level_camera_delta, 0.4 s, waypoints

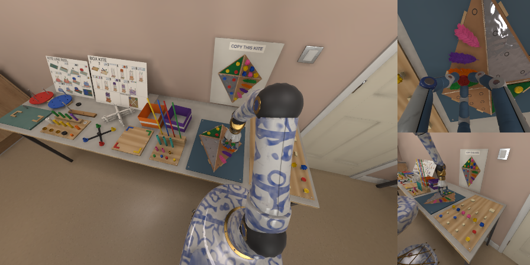R 192 708 432, 0 100 -1, -56 0 83, 20, tips 0 -18 147, 15 9 147, -15 10 147. Base. Camera 1520, 0 80 60, 100 0 0

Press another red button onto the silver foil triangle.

R425525558501500501485t501506498i492496497m511493494 B500500500
